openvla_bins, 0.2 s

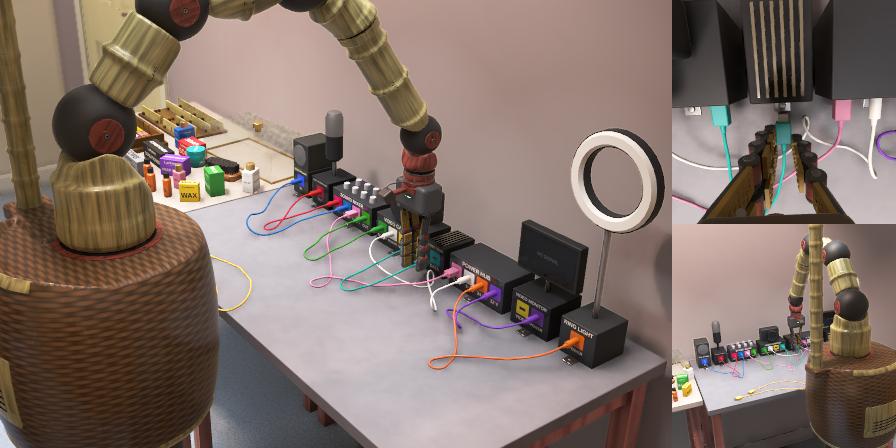R 168 74 1818, 0 90 43, 57 35 -74, 17. Base. Camera 1697, 0 -90 -43

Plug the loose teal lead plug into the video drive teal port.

134 127 131 128 126 127 0 128 128 128
